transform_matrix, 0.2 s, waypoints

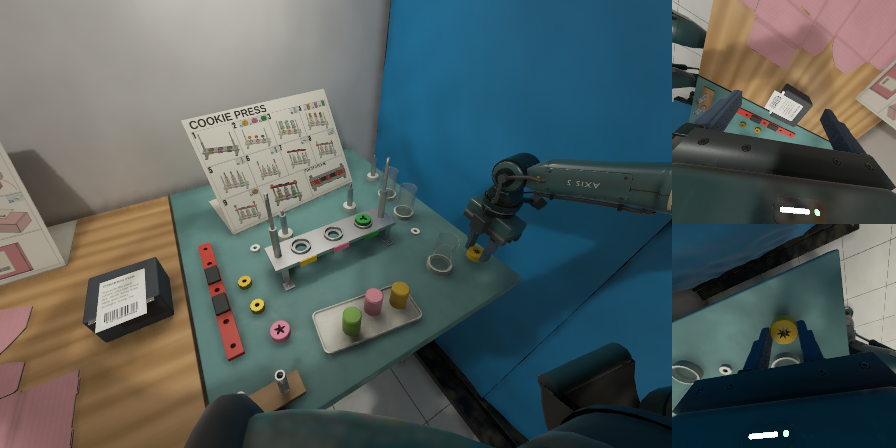R 419 -486 39, 0 0 -100, -100 -4 0, 35. L 432 339 295, 0 0 -100, 88 48 0, 110. Base. Head -19 41. Camera 109 -28 510, 71 -24 -66, -33 -95 0
right matrix: 0.043 -0.999 -0.002 0.419 -0.999 -0.043 -0.002 -0.486 0.002 0.002 -1.000 0.039; gripper: 0.035
left matrix: -0.483 0.875 -0.002 0.432 0.875 0.483 -0.002 0.339 -0.001 -0.002 -1.000 0.295; gripper: 0.110
base: 0.000 0.000 0.000
head: -0.332 0.721

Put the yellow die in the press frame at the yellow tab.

right matrix: 0.039 -0.999 -0.003 0.422 -0.999 -0.039 -0.003 -0.477 0.003 0.003 -1.000 0.084; gripper: 0.030
left matrix: -0.483 0.876 -0.001 0.431 0.876 0.483 -0.002 0.340 -0.002 -0.002 -1.000 0.295
head: -0.334 0.721
